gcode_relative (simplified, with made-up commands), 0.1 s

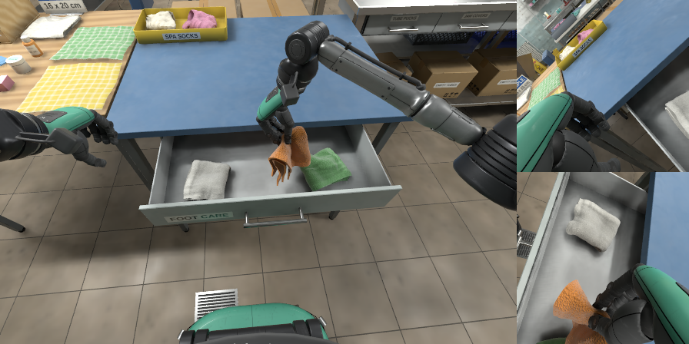R 515 -107 850, -15 -38 -91, 32 85 -41, 1, tips 19 38 124, 22 56 127, 2 53 125, -11 43 119, -27 50 110. L 466 268 901, 14 -2 -99, -98 15 -14, 37, tips 15 -21 124, 21 -72 125, 4 -73 125, -12 -73 122, -28 -75 109. Base. Head -5 47. Camera 137 -13 1266, 57 -5 -82, -8 -100 1

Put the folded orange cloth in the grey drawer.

T1 G91 G1 X0.3 Y-2.2 Z-1.2 A-2.1 B0.8 C2.5 S0.0
T2 G91 G1 X0.0 Y0.0 Z0.0 A0.0 B0.0 C0.0 S36.9
